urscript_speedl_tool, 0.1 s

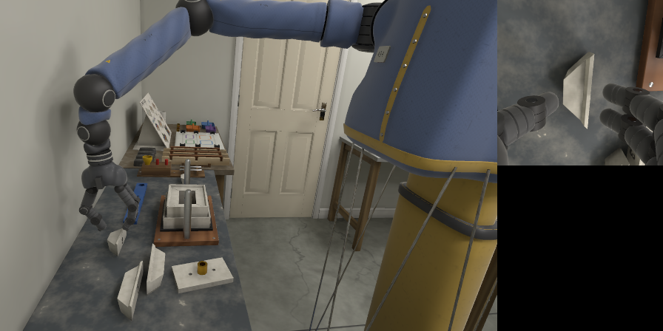R -335 472 787, 14 99 1, 98 -14 14, 46, tips 0 -35 176, 15 34 178, -15 34 178. Camera 551, 3 33 94, 100 -9 0

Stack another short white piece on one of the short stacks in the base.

speedl(in_tool([0.001, 0.000, 0.008, 0.00, 0.00, 0.00]), a=5)
rq_move(177)
set_thumb([0.000, 0.000, 0.000])
set_index([0.000, 0.000, 0.000])
set_middle([0.000, 0.000, 0.000])
